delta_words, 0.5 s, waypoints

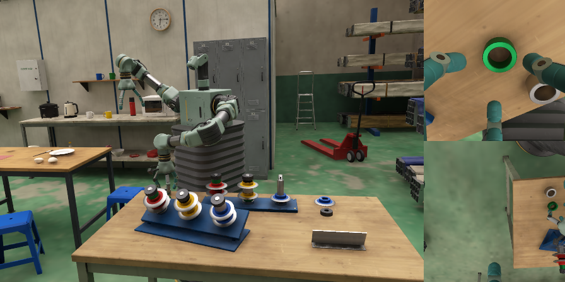R -480 186 1873, 0 100 0, 70 0 -72, 142, tips 0 -82 147, 71 41 147, -71 41 147. L -249 581 1570, 1 100 0, -97 1 26, 66, tips 0 41 147, 36 -20 147, -35 -21 147. Base. Camera 647, -1 21 98, 100 5 0

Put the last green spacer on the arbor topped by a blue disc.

R right 1 L left 8 down 40 away 2 tipaway 0 close 1i500500500m500500500 B500500500
